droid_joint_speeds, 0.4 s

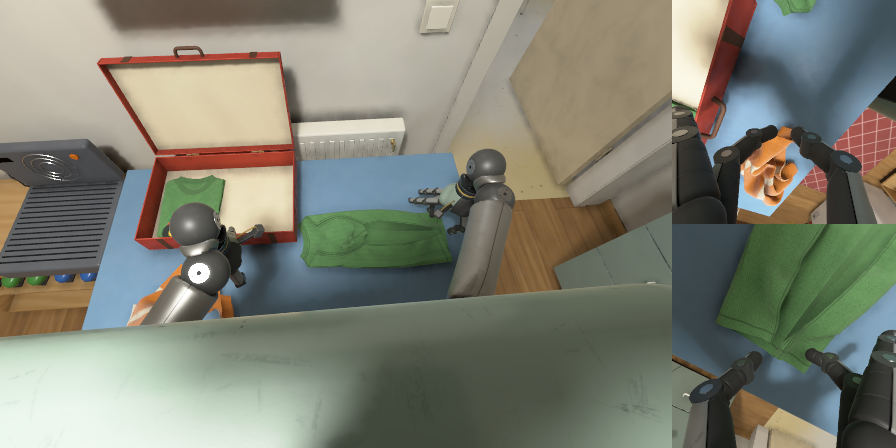R joints 10 -5 31 89 -30 -102 -36, 466 -335 62, -6 10 -99, 80 60 1, 49, tips 0 -35 145, 23 101 130, 0 33 146, -23 102 129. L joints -9 23 -29 124 46 -112 13, 346 207 139, -1 0 -100, -92 -40 1, 14, tips 0 17 145, 23 -100 131, 0 -15 147, -23 -102 129. Torso joints 835. Base. Head -5 64. Camera 115 -5 820, 44 -4 -90, -8 -100 0

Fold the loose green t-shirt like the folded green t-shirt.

[0.06, -0.02, 0.08, -0.07, 0.18, -0.04, 0.18, 0.60, 0.000, 0.000, 0.000, 0.000, 0.000, 0.000, 0.000, 0.000, 0.000, 0.000, 0.000, 0.000, -0.10, -0.06, 0.21, 0.03, -0.10, 0.00, -0.77, 0.89, 0.000, 0.000, 0.000, 0.000, 0.000, 0.000, 0.000, 0.000, 0.000, 0.000, 0.000, 0.000, 0.000, 0.000, 0.000, 0.000, 0.00, 0.00]
